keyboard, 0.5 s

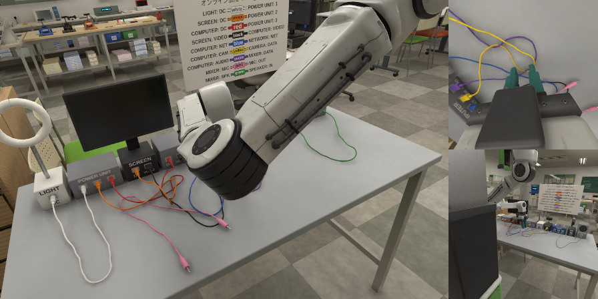R 7 487 691, 20 98 7, 29 1 -96, 25. Base. Camera 1371, -4 53 85, 100 7 0

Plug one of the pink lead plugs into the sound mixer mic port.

> a29 f5 s82 e33
